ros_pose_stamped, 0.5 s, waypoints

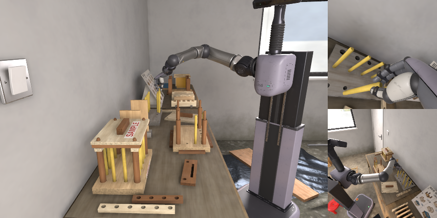R 486 -475 230, 0 0 -100, 31 -95 0, 6, tips 13 29 105, 20 47 105, 6 49 106, -8 34 53. Base. Camera 1243 582 483, -57 -77 -28, -80 60 -2
pose: {position: {x: 0.4859, y: -0.4752, z: 0.2299}, orientation: {x: 0.987, y: 0.159, z: 0.000, w: 0.001}}
gripper: {position: 0.0065}
thumb: {thumb_x: 0.0126, thumb_y: 0.0285, thumb_z: 0.1046}
index: {index_x: 0.0199, index_y: 0.0465, index_z: 0.1050}
middle: {middle_x: 0.0057, middle_y: 0.0487, middle_z: 0.1057}
ring: {ring_x: -0.0084, ring_y: 0.0336, ring_z: 0.0532}
base: {forward: 0.0000, left: 0.0000, turn_left: 0.000}

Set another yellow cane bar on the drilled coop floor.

pose: {position: {x: 0.5512, y: -0.2754, z: 0.2303}, orientation: {x: 0.995, y: 0.096, z: -0.002, w: -0.001}}
gripper: {position: 0.0028}
thumb: {thumb_x: 0.0127, thumb_y: 0.0314, thumb_z: 0.1037}
index: {index_x: 0.0196, index_y: 0.0456, index_z: 0.1046}
middle: {middle_x: 0.0056, middle_y: 0.0474, middle_z: 0.1051}
ring: {ring_x: -0.0085, ring_y: 0.0336, ring_z: 0.0531}
base: {forward: 0.0001, left: -0.0002, turn_left: 0.000}
